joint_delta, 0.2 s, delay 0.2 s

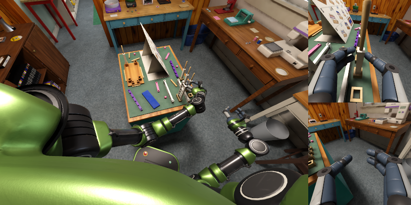R joints 42 -13 123 74 -84 31, 515 -363 134, 96 -8 -27, -8 -100 2, 34, tips 0 -26 145, 12 25 146, -12 25 146. L joints -44 21 80 -56 -43 158, 670 -82 115, 80 51 -30, 54 -84 0, 21, tips 0 20 145, 12 -18 146, -12 -19 146. Torso joints 527. Base. Camera 96 18 735, 47 15 -87, 30 -96 0

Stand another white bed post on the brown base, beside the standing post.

R500500500500500500499t500501500i500500500m500500500 L500500501500500500479t500494500i500509501m500508500 B500500500
